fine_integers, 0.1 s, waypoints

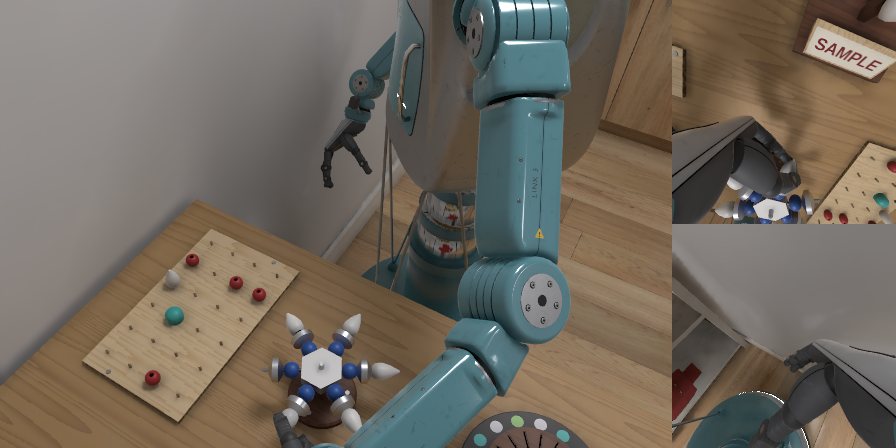R 195 -227 562, -16 77 -61, 78 -28 -56, 96, tips 15 -12 123, 21 106 124, 4 106 125. L 361 516 837, 36 -88 -31, 30 -21 93, 7, tips 15 -31 124, 15 -63 126, 6 -43 74. Base. Camera 333 858 1598, -7 -67 -74, -99 10 0
19490,-22701,56197,-19761,-10752,-3141,9600,1504,-1202,12308,2121,10565,12424,406,10634,12532,36147,51632,83685,18086,5473,1243,741,1517,-3082,12436,1544,-6332,12559,632,-4314,7439,0,0,0

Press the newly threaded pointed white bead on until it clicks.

19476,-22687,56134,-19763,-10753,-3141,9600,1500,-1198,12309,2123,10560,12426,403,10630,12534,36090,51637,83674,18183,5389,1219,141,1517,-3482,12436,1544,-5732,12559,618,-4342,7382,6,1,-5
